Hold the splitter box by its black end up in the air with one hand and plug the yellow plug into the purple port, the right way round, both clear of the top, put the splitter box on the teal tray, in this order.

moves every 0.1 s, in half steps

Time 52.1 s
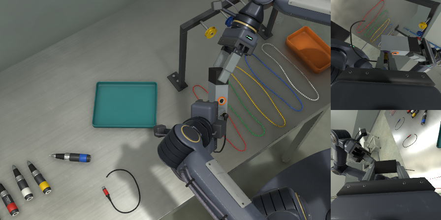C563 R527714385453547425476575562055e628687403 L529720365545564562500430572011e550684266

R507484478
hold
hold
R506486483490496501500 L500504507
R505486489499496502500 L500500504
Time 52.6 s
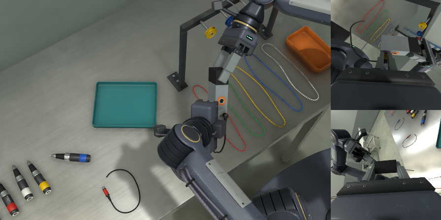C563 R527713385453548426476574563055e629687403 L529720365545564562500430572011e550684266

R504488490503498502500 L502498501502498501500
R503494495506500502500
R503498499506500502500 L503498499
R504498500503500502500 L504496498
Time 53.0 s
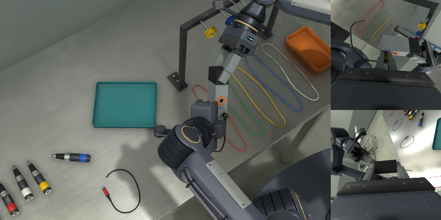C563 R526713384452551429475570567055e629686401 L528719365544564563500430571011e550685266

hold
hold
L504496498
R502498501
hold
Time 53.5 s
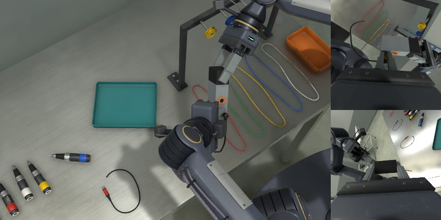C563 R527713384452551428475570567055e629686401 L529719365544564563500430571011e550685265

hold
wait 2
L504498498500500500519
hold
hold
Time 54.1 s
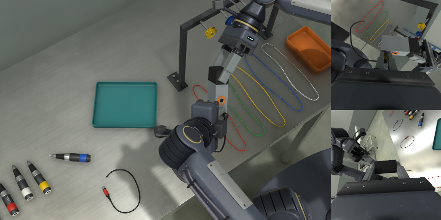C563 R526713385452551428474570567055e629686401 L529719365544564563500430571011e550685265

hold
hold
hold
hold
hold
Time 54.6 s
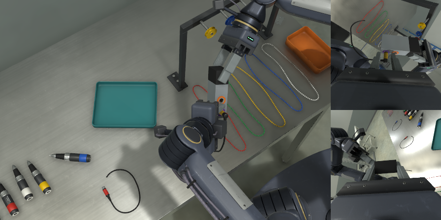C563 R526713385452551429475569567055e629686401 L529719364544564563500430571030e550685265

L493492493
L482484484501502503500
L469478473503504507500
R498498499 L464474467506506509500
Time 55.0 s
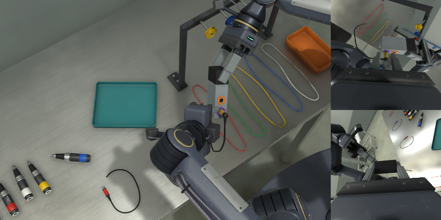C563 R526713385452551429475569567055e629686401 L523716361543564563503429570030e550685265

R479500499501504503500 L460474463510508514500e501500498
R458502502505510503500 L458476459511510516500
R444500507508524498500 L461480456510510518500
R436496511509538494500 L466484457509508515500
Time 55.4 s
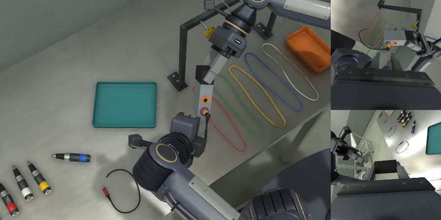C563 R516713386444555438484566573055e624686399 L514711352540564565516425564030e550685264

R440494512507548493500 L470488457509506513500e491514485
R449496513503554492500 L471492463506504509500e481520481
R454496513497558493500 L473494468502502504500e473522483
R455498514490558496500 L473496471498500499500e471518486
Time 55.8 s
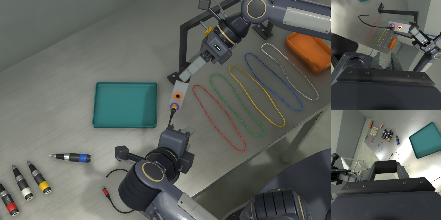C563 R504713389428559463517566573055e623682391 L507710344539564566521424561030e547689260

R454502513481558500500 L475498477496498495500e470516491
R452506512475556506500 L477500481494496491500e473514494
R453512510469554508500 L481500485492494490500e477510499
R451516509462554511500 L484500488492492490500e482504503
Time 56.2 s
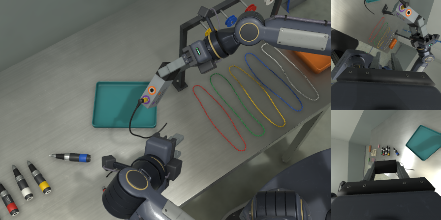C563 R493716391416551485539579547055e620680383 L502710341541564565514425565030e541692259

R452520508455550514500 L488500492494494491500e485502505
R452524505450546515500 L492500495494494491500e485502505
R452528505444542517500 L492500497495496492500
R453530503442536517500 L495500497495496492500
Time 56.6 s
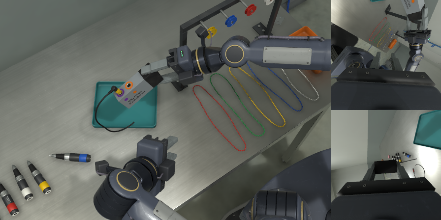C563 R482721392408538497538592502055e613683379 L499711340542564564507427568030e538692260

R456534505439532518500 L497498498496496495500
R457536504434530517500 L498498499496496495500
R458538502434526517500 L498500499498498496500
R460542500433524516500 L499500497498498496500
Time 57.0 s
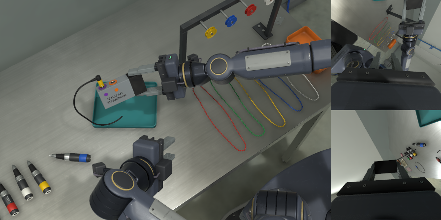C563 R472730393404527502522584451055e605692389 L498711339543564563503429570030e537691262

R464542501431522515500
R467542500429518514500 L503498499498500499500
R467548503429516514500 L501498498498500499500
R467558503428516513500 L501498498499498497500
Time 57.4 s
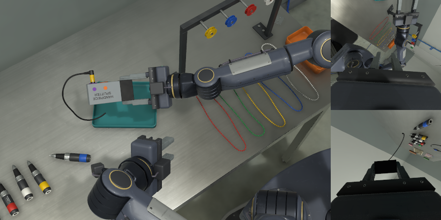C563 R464741393402519504506548413055e598714407 L497711339544564563501430571030e537691262

R469570504427516510500
R472582503430514505500
R481604507443510500500
R494616510463506495500
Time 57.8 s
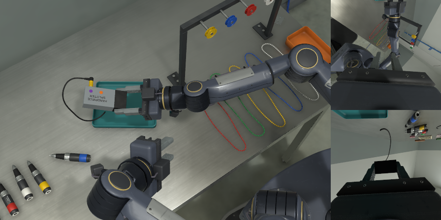C563 R459758395402519505497508400055e592740413 L497711339544564563500430571030e537691262

R505622518481504488500
R513618525494502484500
R521598535499500483500
R524578544500498481500
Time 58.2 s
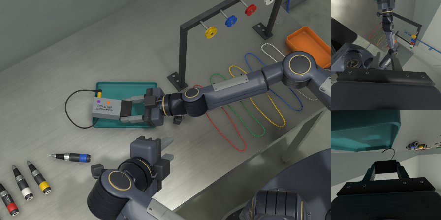C563 R461786401405532504495499400055e591751415 L497711339544564563500430571030e537691262

R523546546501500484500
R521524537500500488500
R515510524500500493500
R510502518500500496500
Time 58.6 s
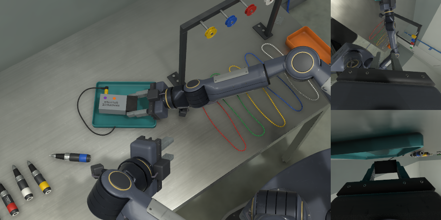C563 R464792409408540504495500400055e592743415 L497711339544564563500430571030e537691262

R505500508
hold
hold
hold
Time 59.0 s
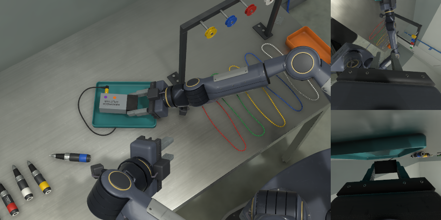C563 R464792409409541504495500400055e592741414 L497711339544564563500430571030e537691262

R508510498499502497500
R513524499499502494500
R513526499499502494500
R513520499499502494500
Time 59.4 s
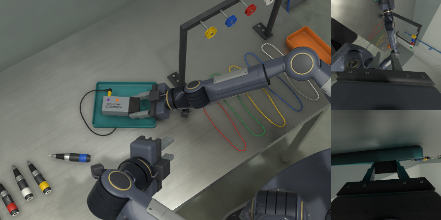C563 R466796409410544505494499400055e592741414 L497711339544564563500430571030e537691262

R511516498500500496500
R508510498500500496500
R506506499
R503502499
